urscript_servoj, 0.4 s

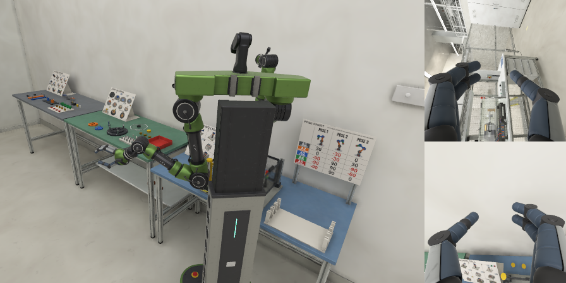R joints 9 61 133 14 -108 113, 597 -334 1620, 80 -54 -27, -60 -77 -22, 56, tips 0 -37 145, 12 36 146, -12 36 147. L joints 77 -17 140 0 -77 0, 180 658 1177, 22 97 -7, -2 -7 -100, 49, tips 0 34 146, 12 -33 146, -12 -32 146. Torso joints 734. Base. Camera -1085 311 1842, 89 -17 -41, -16 -99 6
servoj([0.1511, 1.0571, 2.3292, 0.2439, -1.8792, 1.9765]) # right
rq_move(141) # right
set_thumb([0.000, -0.037, 0.145]) # right
set_index([0.012, 0.036, 0.146]) # right
set_middle([-0.012, 0.036, 0.147]) # right
servoj([1.3511, -0.2999, 2.4502, 0.0022, -1.3498, -0.0034]) # left
rq_move(155) # left
set_thumb([0.000, 0.034, 0.146]) # left
set_index([0.012, -0.033, 0.146]) # left
set_middle([-0.012, -0.032, 0.146]) # left
set_torso([0.734])
set_base([0.000, 0.000, 0.0000])

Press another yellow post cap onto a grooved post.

servoj([0.1421, 1.0584, 2.3289, 0.2347, -1.8808, 1.9728]) # right
set_thumb([0.000, -0.038, 0.145]) # right
servoj([1.3510, -0.2948, 2.4438, 0.0015, -1.3503, -0.0025]) # left
set_thumb([0.000, 0.034, 0.145]) # left
set_middle([-0.012, -0.033, 0.146]) # left
set_base([-0.015, -0.061, 0.0656])
